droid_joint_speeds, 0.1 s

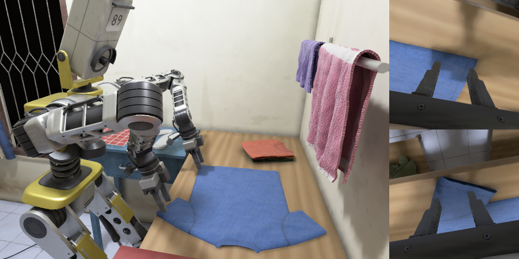R joints 112 10 -128 135 -118 62 -51, 304 -53 40, 34 2 -94, -5 100 0, 45. L joints 100 65 -122 136 -126 67 -98, 365 238 40, 35 2 -94, -4 100 0, 45. Torso joints 327. Base. Camera 532 -734 563, -18 92 -36, 98 20 1

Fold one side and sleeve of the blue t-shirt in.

[-0.06, 0.01, -0.06, -0.03, -0.09, -0.01, 0.01, 0.59, -0.05, -0.01, -0.02, -0.06, -0.05, -0.05, -0.01, 0.59, 0.000, 0.000, 0.000, 0.00]
